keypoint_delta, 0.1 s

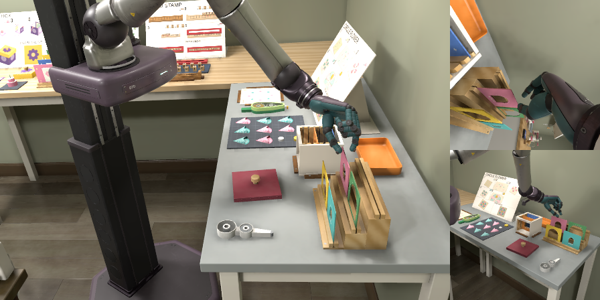R 247 510 847, 4 67 -74, 98 -17 -11, 7, tips 15 31 124, 15 63 125, 6 44 75, -10 40 66, -21 39 60. Base. Camera 669, -4 50 86, 100 8 0

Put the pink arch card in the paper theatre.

R501519497499502501499502501t500500500i500500500m500500500r500500500l501500500 B500500500
